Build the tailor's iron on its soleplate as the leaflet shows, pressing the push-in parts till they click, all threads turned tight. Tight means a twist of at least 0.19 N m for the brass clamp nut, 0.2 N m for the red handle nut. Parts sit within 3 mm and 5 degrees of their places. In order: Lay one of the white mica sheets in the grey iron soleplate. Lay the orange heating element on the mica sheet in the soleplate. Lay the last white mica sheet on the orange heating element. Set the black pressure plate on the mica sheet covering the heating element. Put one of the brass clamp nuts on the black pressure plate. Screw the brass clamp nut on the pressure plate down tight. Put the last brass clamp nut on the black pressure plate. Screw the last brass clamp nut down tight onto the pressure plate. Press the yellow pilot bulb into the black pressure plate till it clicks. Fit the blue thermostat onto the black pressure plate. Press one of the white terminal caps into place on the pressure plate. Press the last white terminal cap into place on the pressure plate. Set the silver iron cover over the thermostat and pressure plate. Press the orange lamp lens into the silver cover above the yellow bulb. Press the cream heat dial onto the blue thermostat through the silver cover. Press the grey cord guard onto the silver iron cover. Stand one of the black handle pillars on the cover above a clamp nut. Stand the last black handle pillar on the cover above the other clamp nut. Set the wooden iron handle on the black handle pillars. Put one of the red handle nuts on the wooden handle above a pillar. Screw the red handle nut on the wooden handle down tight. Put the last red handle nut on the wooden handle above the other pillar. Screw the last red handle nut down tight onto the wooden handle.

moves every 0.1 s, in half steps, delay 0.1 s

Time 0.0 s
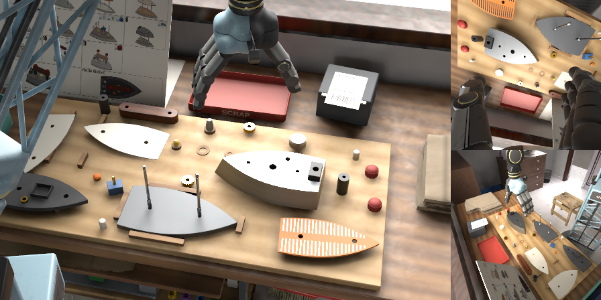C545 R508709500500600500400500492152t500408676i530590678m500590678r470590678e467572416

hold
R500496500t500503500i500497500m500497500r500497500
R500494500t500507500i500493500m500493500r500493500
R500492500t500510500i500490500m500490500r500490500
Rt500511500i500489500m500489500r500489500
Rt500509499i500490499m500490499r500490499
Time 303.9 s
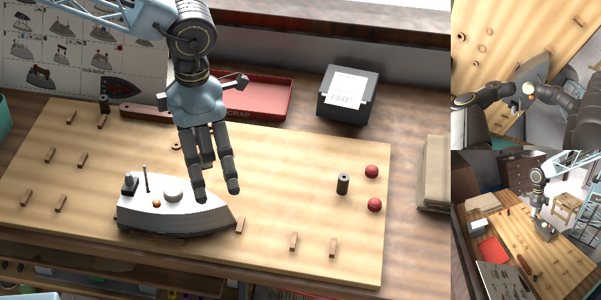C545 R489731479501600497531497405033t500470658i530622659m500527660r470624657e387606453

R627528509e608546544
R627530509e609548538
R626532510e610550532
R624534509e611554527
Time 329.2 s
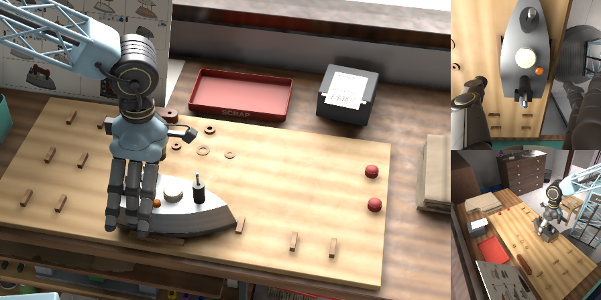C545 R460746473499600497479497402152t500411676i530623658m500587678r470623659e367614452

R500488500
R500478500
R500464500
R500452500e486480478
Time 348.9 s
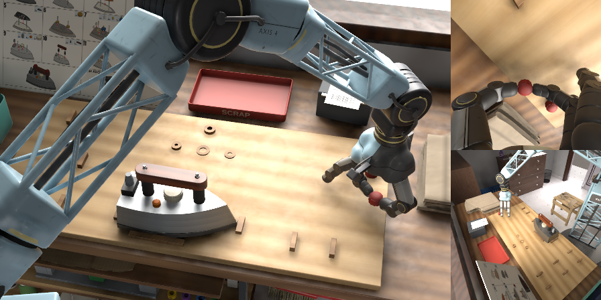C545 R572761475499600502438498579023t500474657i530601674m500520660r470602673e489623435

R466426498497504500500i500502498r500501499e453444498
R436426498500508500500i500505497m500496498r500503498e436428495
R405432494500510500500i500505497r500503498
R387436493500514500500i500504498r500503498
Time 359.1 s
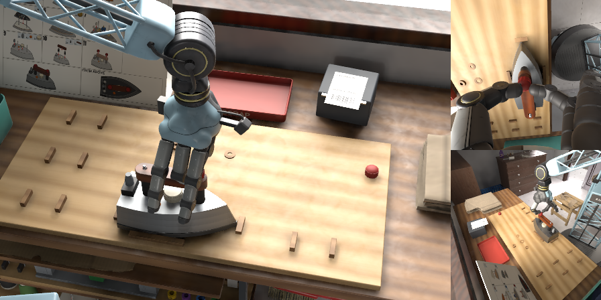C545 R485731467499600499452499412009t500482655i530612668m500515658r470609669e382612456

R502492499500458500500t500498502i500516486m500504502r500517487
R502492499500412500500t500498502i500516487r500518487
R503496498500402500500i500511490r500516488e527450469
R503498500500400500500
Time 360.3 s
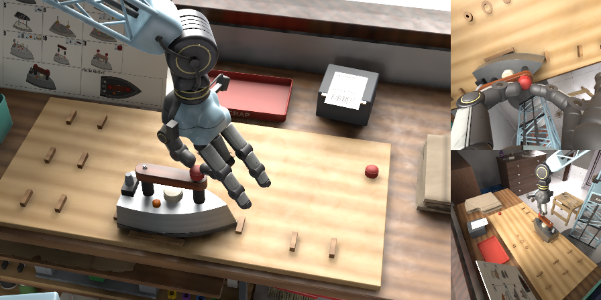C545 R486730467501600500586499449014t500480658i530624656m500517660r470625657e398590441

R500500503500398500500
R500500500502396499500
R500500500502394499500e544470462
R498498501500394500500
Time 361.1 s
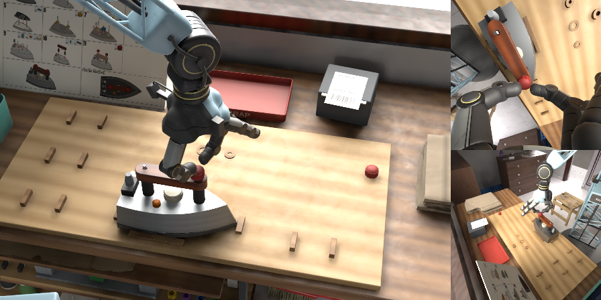C545 R486730468501600502560498580014t500480658i530624656m500517660r470625657e416578425

R498500501500394500500
R499500498500394500500
R497502500500394500500
R499506498500400500500
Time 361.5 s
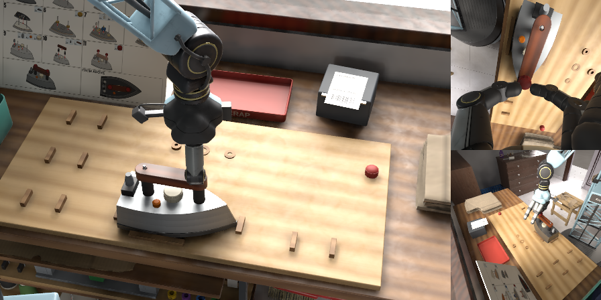C545 R485730468500600502489498599014t500480658i530624656m500517660r470625657e425575420

R500510500500456500500
R500512500500536500500e489508518
R500512503501592502500e467514535
R498512501501608502500
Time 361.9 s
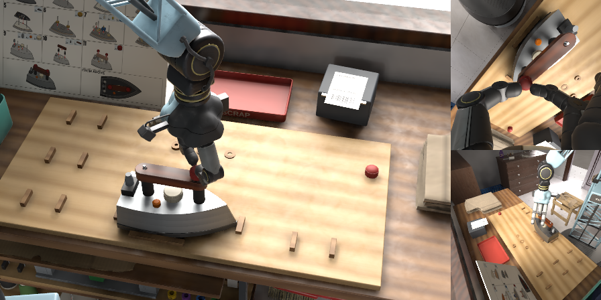C545 R486731468500600502460498591013t500481657i530624656m500517659r470625657e428574418

R500510500500610500500
R501510502500612500500
R501510502500612500500t500500503m500501502
R501510502500610500500e451526542
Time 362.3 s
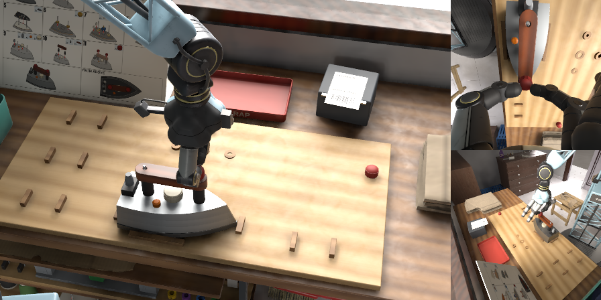C545 R486731468501600502532498595014t500480656i530624656m500517659r470625657e420577424

R501510502500610500500e448530547
R500510503500610500500t500500503
R501510502500610500500t500500504
R502510503499610498500
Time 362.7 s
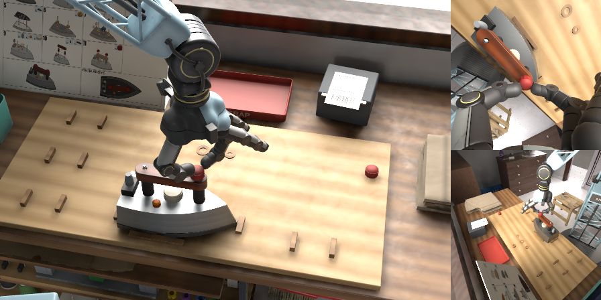C545 R486731467501600501588498548015t500480656i530624656m500519661r470625657e411581431

R502510503499608498500m500499500e448544547
R504510502499606498500e449546549
R503510500500606500500t500499504e451548547
R503510500500606500500m500498499e453550548
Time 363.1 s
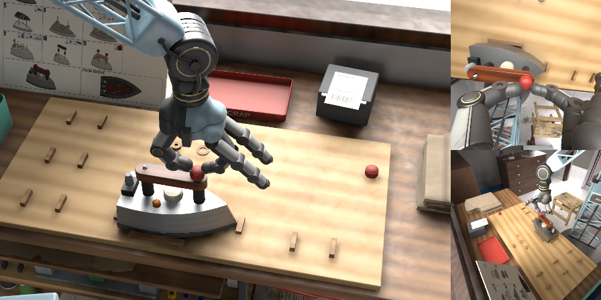C545 R485731467501600500597499477015t500481657i530624656m500519661r470625657e401588438

R503510500499606498500t500499504
R503510500499606498500
R502510499499604498500t500499504
R502512499499602498500e460558543
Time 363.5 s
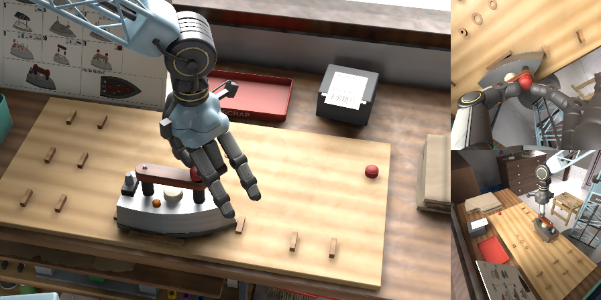C545 R485731467500600500558499418014t500481657i530624656m500518661r470625657e392596446

R502512499497602500500t500499504e464562545
R502512499498602501500e467562543
R502512499498602501500e472558539
R502508499498600501500e473556533
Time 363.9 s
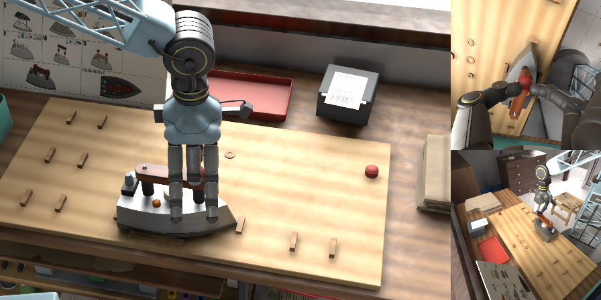C545 R485731468500600499492499400014t500481658i530624656m500518660r470625657e385606453

R500504497498598501500e475552529
R499502498500576500500
R499502498500542500500
hold
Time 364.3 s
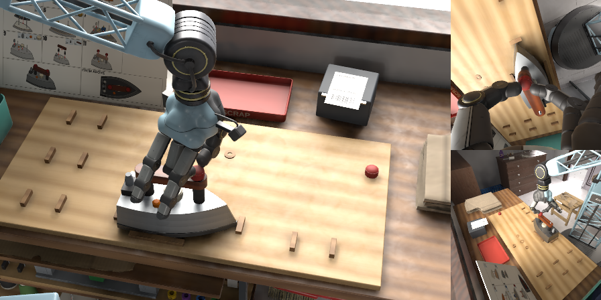C545 R485731468499600500435499424014t500480659i530624656m500517660r470625657e380615457

Rm500501500
hold
R500504500498496501500
R499502498498464501500t500499501
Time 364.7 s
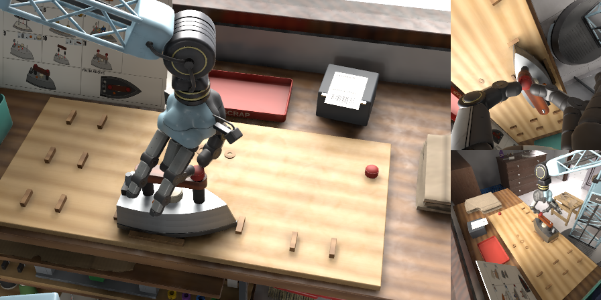C545 R485730467499600500431499428014t500480659i530624656m500518660r470625657e380615458

R499498498500428500500e514466482
R499498498500406500500
R498498501500402500500t500499500
R501500502500402500500e527452469
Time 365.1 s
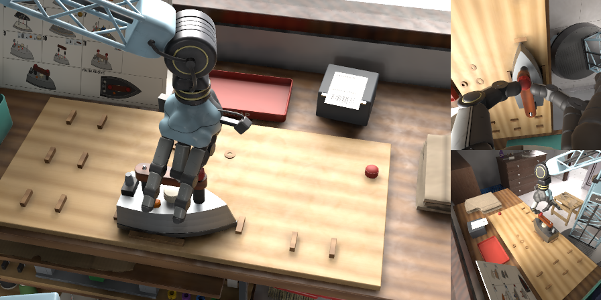C545 R485730467499600499465499406015t500480660i530624656m500518660r470625657e383610455

R503498500502402499500t500499499
R503498500502402499500t500501499
R501498502500400500500t500501499e533454467
R503500500499398498500t500501499
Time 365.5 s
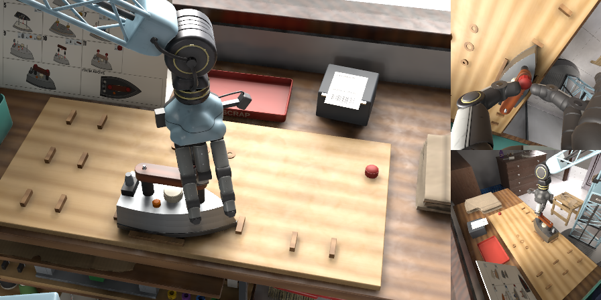C545 R485730467500600499533499406015t500479659i530624656m500518660r470625657e389599448

R501500502500398500500
R501498502500398500500e541456461
R503498500500398500500
R501500502502398499500
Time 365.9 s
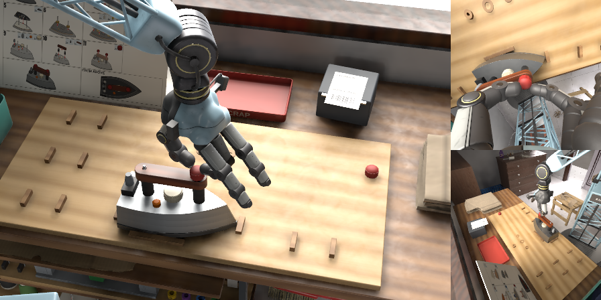C545 R486730467501600499587499450015t500480658i530624656m500518660r470625657e397590441

R501500502502398499500e545464461
R502500499500398500500
R498500501500396500500
R498500501500394500500
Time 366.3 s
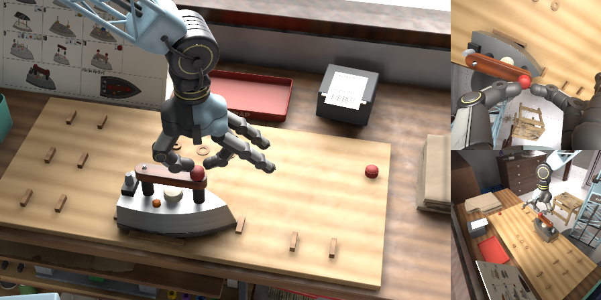C545 R486730468502600500598498520015t500480658i530624656m500518660r470625657e406583433

R500498500500392500500e546476465
R498500501500392500500
R498500501500394500500
R500500500500394500500
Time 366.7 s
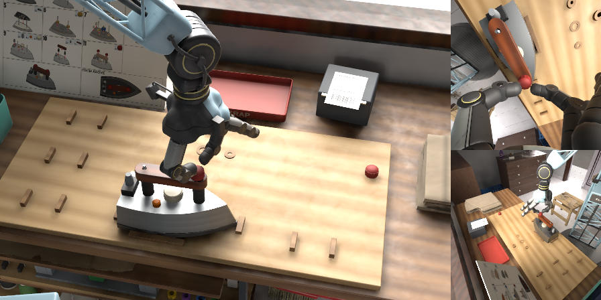C545 R486730468501600501558498581015t500480658i530624656m500518660r470625657e416578426

R498500501500394500500e539486473
R498500501500394500500
R497502500500396500500
R499506498500402500500
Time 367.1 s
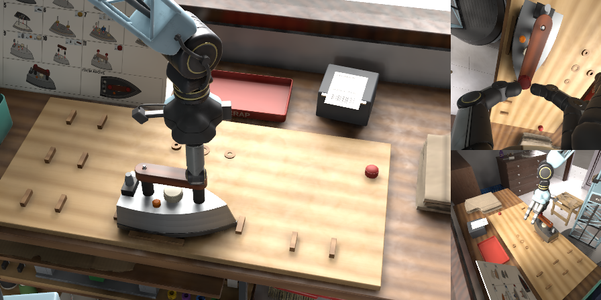C545 R485730469501600502487498599015t500480658i530624656m500518660r470625657e424575420

R499510498500464500500
R500512500501542502500e487510520
R501512502501594502500
R500510503500610500500
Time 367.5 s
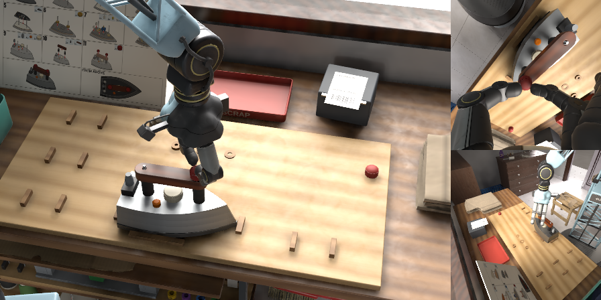C545 R486731468500600502461498592014t500481657i530624656m500518660r470625657e428574418

R498508501500612500500m500499500
R498508501500612500500
R498508501500610500500t500499503e453524541
R500508503500610500500e450526543
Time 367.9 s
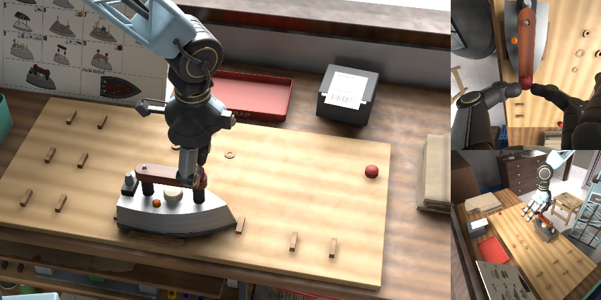C545 R486731468501600502534498594014t500481656i530624656m500518660r470625657e420577424

R500508503500610500500t500499504e450530543
R500508503500610500500e450532543
R500508503500610500500
R500510503499610498500t500499504m500499499
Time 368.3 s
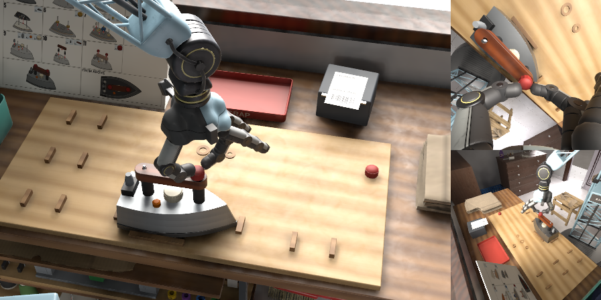C545 R486731467501600501589499546014t500481656i530624656m500518660r470625657e411582431

R502510503499608498500t500498504
R502510503499606498500e449544549
R502510503500606500500t500498505e449548549
R501510502499606498500e451552547
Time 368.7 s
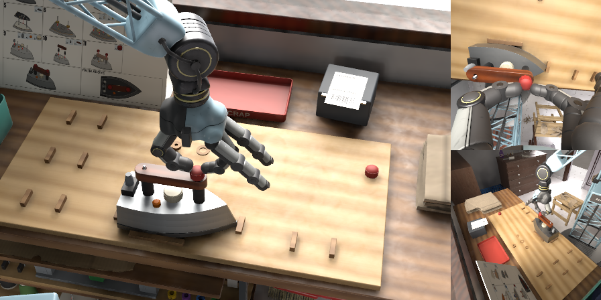C545 R485731467501600500597499475014t500481657i530624656m500518660r470625657e401588439

R503510500499606498500e454552545
R503510500499606498500t500497505e455554544
R502512499499604498500e458556544
R502512499499602498500e461558542
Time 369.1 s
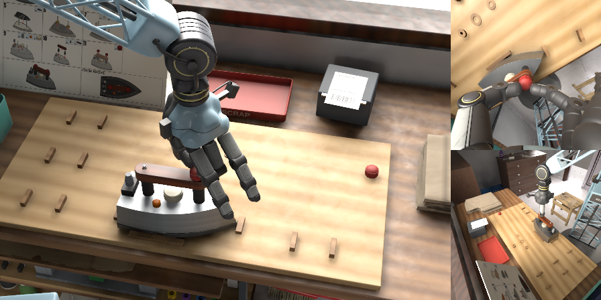C545 R485731467500600499556499417013t500481657i530624656m500517660r470625657e392597446

R500512500500602500500t500497505e466558541
R500512500498602501500e469560539
R500510500498600501500t500496505e471558537
R502508499497598500500e473556533
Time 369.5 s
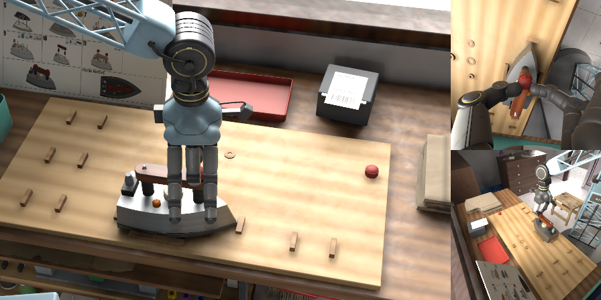C545 R485731468500600500490500400013t500481657i530624656m500517660r470625657e385606453

R500502497497598500500e475552529
R499500498498552501500t500496505m500500501
R500498500500478500500
R502498499500422500500e520462480
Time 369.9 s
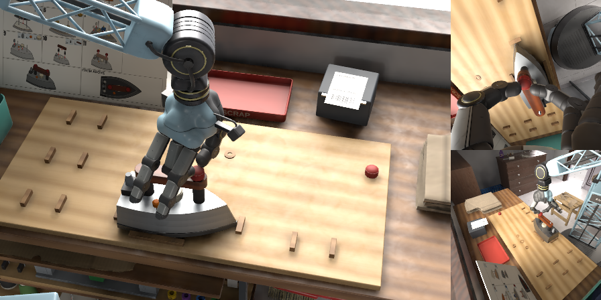C545 R485731467499600499438499422014t500480659i530624656m500517660r470625657e380615457

R503498500500404500500
R501500502500402500500t500499501
R501500502500402500500e527454469
R502498499500402500500t500502498
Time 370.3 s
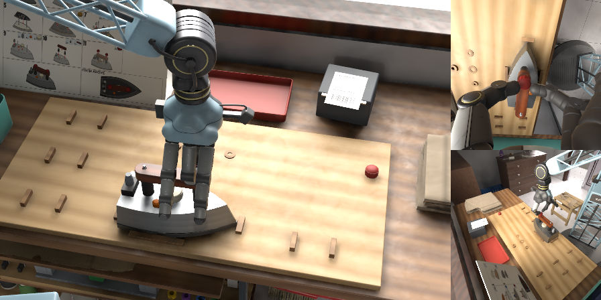C545 R485730467500600499492499400017t500477662i530624656m500517660r470625657e385606452

R501498502500400500500t500503497
R501498502500398500500t500503496e535454466
R503498500502398499500
R501500502502398499500
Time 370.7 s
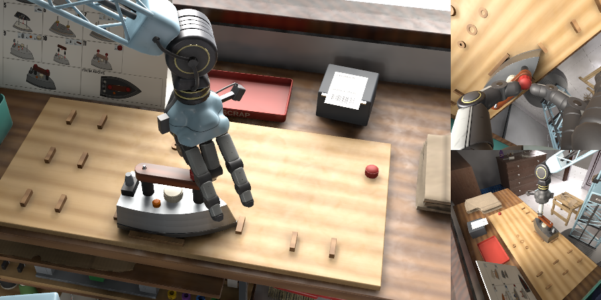C545 R486730467500600499558499419015t500479660i530624656m500517660r470625657e392596446

R501500502500398500500
R501500502500398500500e541462464
R500500503500398500500
R500500500500398500500
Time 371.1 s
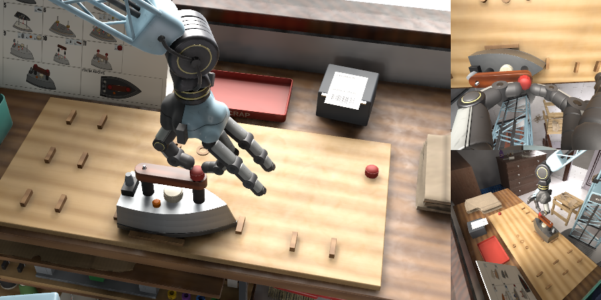C545 R486730468501600500597499477014t500481658i530624656m500517660r470625657e401587438

R501498502500396500500
R501500502502394499500
R498500501502394499500e544474462
R497500500500394500500
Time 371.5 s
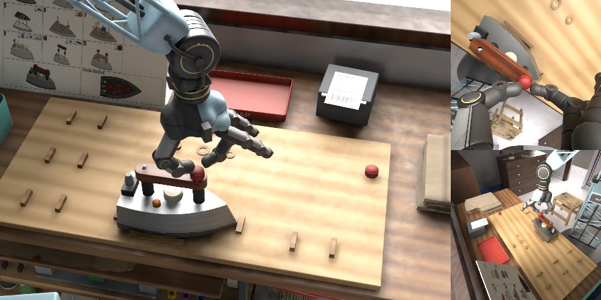C545 R486730468502600501588498548014t500481658i530624656m500517660r470625657e411581430

R498500501500394500500
R498498501500394500500
R499500498500394500500
R497500500500392500500e538488474
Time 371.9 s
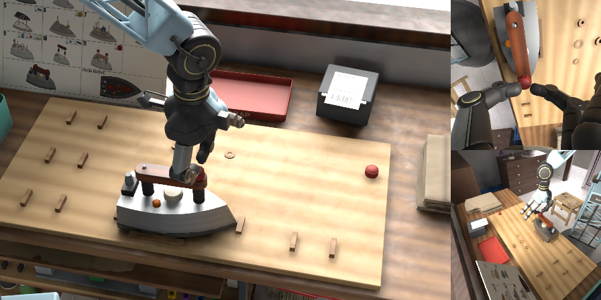C545 R486730468501600502532498595014t500481658i530624656m500517660r470625657e420576423

R498506501500394500500
R498512501500396500500
R499514498500416500500
R500512500500454500500
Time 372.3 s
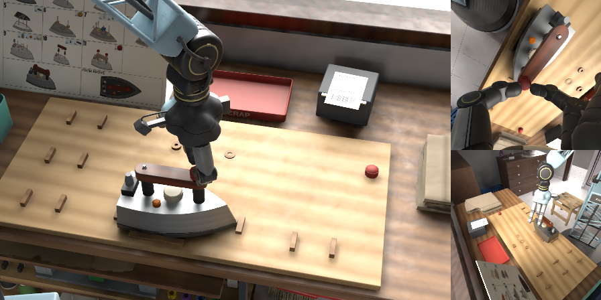C545 R485731468500600502459498591013t500481657i530624656m500517660r470625657e428574418

Rt500499502
Rt500498503
hold
R498508501500506500500t500498504m500499499
